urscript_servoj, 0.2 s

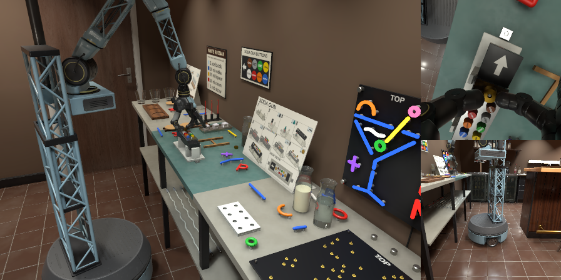R joints 34 34 2 129 -3 17 -35, 476 -261 1009, 0 0 -100, 99 10 0, 14, tips 0 -21 158, 30 106 171, 0 16 160, -30 108 170. Torso joints 680. Base. Camera -292 -1567 1554, 54 76 -37, 81 -58 0
servoj([0.5957, 0.5856, 0.0379, 2.2513, -0.0581, 0.3047, -0.6129])
rq_move(232)
set_thumb([0.000, -0.021, 0.158])
set_index([0.030, 0.106, 0.171])
set_middle([0.000, 0.016, 0.160])
set_ring([-0.030, 0.108, 0.170])
set_torso([0.680])
set_base([0.000, 0.000, 0.0000])

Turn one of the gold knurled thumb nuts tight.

servoj([0.5846, 0.5852, 0.0270, 2.2514, -0.0389, 0.3043, -0.5810])
rq_move(254)
set_thumb([0.000, -0.005, 0.148])
set_index([0.030, 0.109, 0.170])
set_middle([0.000, -0.008, 0.144])
set_ring([-0.030, 0.102, 0.173])
set_base([0.000, 0.000, 0.0003])
